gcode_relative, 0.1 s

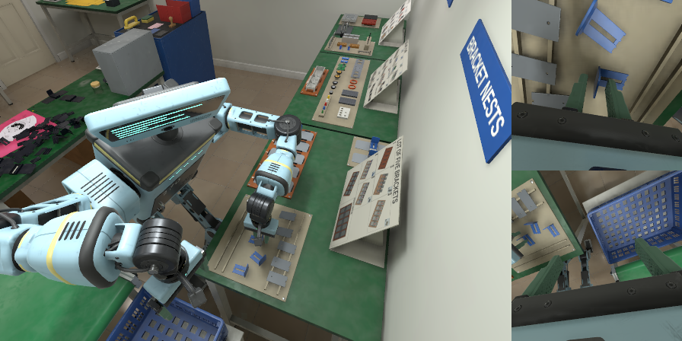R 469 -312 311, 0 0 -100, 0 -100 0, 110. L 463 13 31, 0 1 -100, -98 -22 0, 28. Base. Camera 729 -397 923, -39 56 -73, 84 54 -3

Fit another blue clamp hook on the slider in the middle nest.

T2 G91 G1 X0.0 Y0.0 Z0.0 A0.0 B0.0 C0.0 S0.5
